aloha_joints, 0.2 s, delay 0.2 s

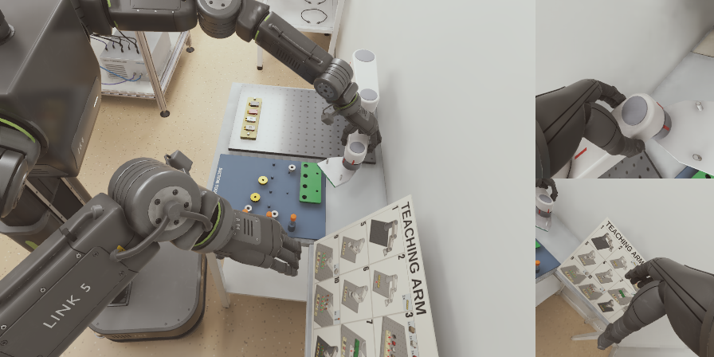R joints 146 79 -128 129 80 -73 51, 443 -301 355, 0 0 -100, 100 0 0, 81, tips 13 -10 103, 18 89 104, 3 90 105, -11 90 102, -24 88 86. L joints 90 10 -119 46 96 -34 23, 717 67 146, 0 0 -100, -95 32 0, 49, tips 13 -8 105, 20 -69 105, 5 -70 105, -8 -34 55, -18 -33 50. Torso joints 770. Base. Camera 439 -487 807, 5 57 -82, 100 -5 2
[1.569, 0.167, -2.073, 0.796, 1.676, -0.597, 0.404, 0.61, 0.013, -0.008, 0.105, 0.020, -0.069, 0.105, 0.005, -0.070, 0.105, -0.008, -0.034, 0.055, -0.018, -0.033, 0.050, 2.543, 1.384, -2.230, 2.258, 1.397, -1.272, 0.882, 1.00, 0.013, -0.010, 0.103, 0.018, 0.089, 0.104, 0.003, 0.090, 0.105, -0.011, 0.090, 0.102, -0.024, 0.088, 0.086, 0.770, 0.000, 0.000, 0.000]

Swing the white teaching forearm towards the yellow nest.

[1.648, 0.342, -2.109, 1.135, 1.583, -0.527, 0.442, 0.40, 0.015, -0.037, 0.099, 0.019, -0.055, 0.103, 0.005, -0.056, 0.101, -0.008, -0.034, 0.052, -0.017, -0.033, 0.048, 2.546, 1.388, -2.229, 2.262, 1.397, -1.276, 0.883, 1.00, 0.013, -0.010, 0.103, 0.018, 0.089, 0.104, 0.003, 0.090, 0.105, -0.011, 0.090, 0.102, -0.024, 0.088, 0.086, 0.770, 0.000, 0.000, 0.000]
